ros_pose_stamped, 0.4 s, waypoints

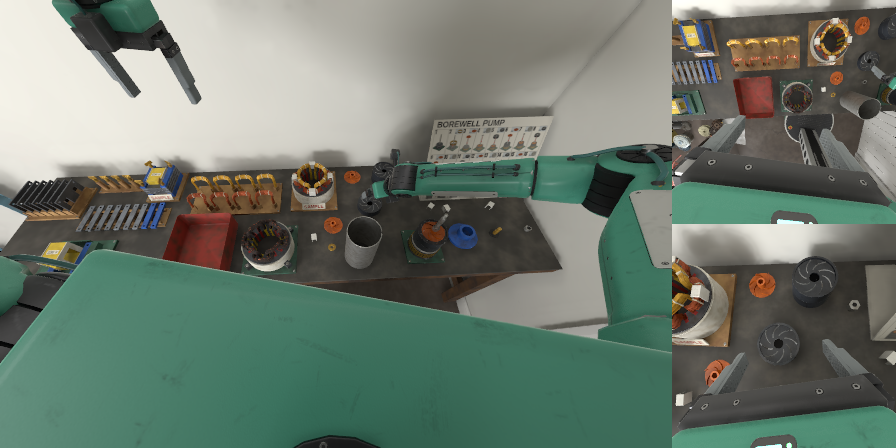R 634 -54 121, 46 20 -86, 41 -91 0, 110. L 461 386 525, 0 0 -100, 0 -100 0, 110. Base. Camera 122 14 749, 49 9 -87, 18 -98 0
right_pose: {position: {x: 0.6341, y: -0.0543, z: 0.1214}, orientation: {x: -0.944, y: -0.203, z: -0.255, w: 0.052}}
right_gripper: {position: 0.1098}
left_pose: {position: {x: 0.4606, y: 0.3862, z: 0.5249}, orientation: {x: 1.000, y: 0.000, z: -0.001, w: 0.001}}
left_gripper: {position: 0.1100}
base: {forward: 0.0000, left: 0.0000, turn_left: 0.000}

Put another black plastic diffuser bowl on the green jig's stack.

right_pose: {position: {x: 0.6538, y: -0.0264, z: 0.0680}, orientation: {x: -0.940, y: -0.215, z: -0.258, w: 0.058}}
left_pose: {position: {x: 0.4599, y: 0.3858, z: 0.5252}, orientation: {x: 1.000, y: 0.000, z: 0.000, w: 0.001}}
base: {forward: 0.0001, left: -0.0002, turn_left: 0.000}
